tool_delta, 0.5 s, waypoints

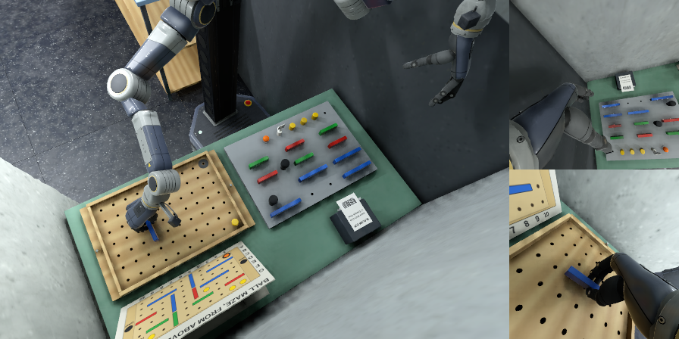R -264 983 199, 2 100 1, -84 2 -54, 9, tips 15 34 125, 24 58 125, 5 57 125, -10 43 56, -22 42 51. L 472 571 483, -41 91 5, -68 -34 65, 96, tips 15 12 123, 21 -106 124, 4 -106 125, -13 -107 122, -28 -104 102. Base. Camera 1035, 8 92 38, 100 -8 0

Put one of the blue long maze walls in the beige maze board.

R500500508500500500491t500519493i499492497m500490495r500499500l500500500 L499500500500500500500 B500500500
